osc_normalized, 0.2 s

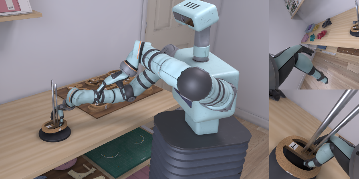R 618 -322 813, 22 11 -97, 48 -88 1, 55, tips 13 5 104, 18 74 105, 4 72 105. L 431 119 1155, 0 0 -100, -100 0 0, 81, tips 13 10 103, 18 -89 104, 3 -90 105. Base. Camera 645 1101 1668, -26 -87 -42, -96 26 6

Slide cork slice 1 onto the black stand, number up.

[0.001, -0.002, -0.002, 0.000, 0.000, 0.000, -0.63, 0.000, -0.038, 0.000, 0.000, 0.021, 0.000, 0.000, 0.027, 0.000, 0.000, 0.000, 0.000, 0.000, 0.000, 0.000, -1.00, 0.000, 0.000, 0.000, 0.000, 0.000, 0.000, 0.000, 0.000, 0.000, 0.000, 0.000, 0.000]
